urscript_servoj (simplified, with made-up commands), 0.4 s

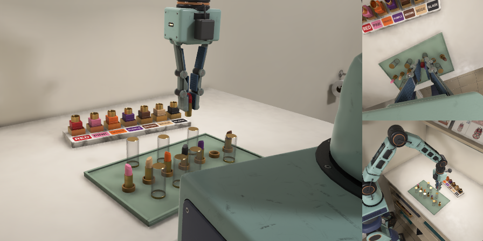R joints 3 35 -6 102 5 44 -18, 523 -69 125, 0 0 -100, 10 -99 0, 14. Torso joints 404. Camera -92 263 328, 84 -43 -34, -44 -90 4
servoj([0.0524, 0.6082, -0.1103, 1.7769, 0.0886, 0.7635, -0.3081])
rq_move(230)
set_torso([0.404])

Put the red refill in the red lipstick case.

servoj([-0.0835, 0.7392, -0.0991, 1.5132, 0.0852, 0.8962, -0.1447])
rq_move(233)
